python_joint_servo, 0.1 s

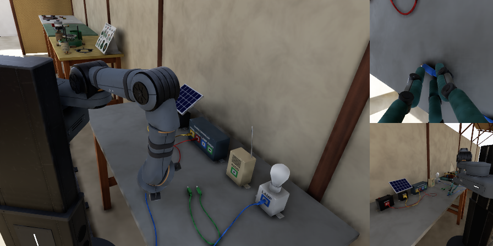R joints 91 34 71 114 26 43 14, 64 -327 21, 61 24 -75, -4 -94 -33, 24. Torso joints 864. Base. Camera -637 -494 690, 87 6 -48, 10 -99 7
arm.servo_j([1.591, 0.601, 1.247, 1.988, 0.447, 0.742, 0.252])
arm.gripper.move(0.024)
torso.move(0.864)
base.move(0.000, 0.000, 0.000)

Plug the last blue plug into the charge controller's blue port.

arm.servo_j([1.586, 0.615, 1.261, 1.989, 0.468, 0.726, 0.250])
arm.gripper.move(0.014)
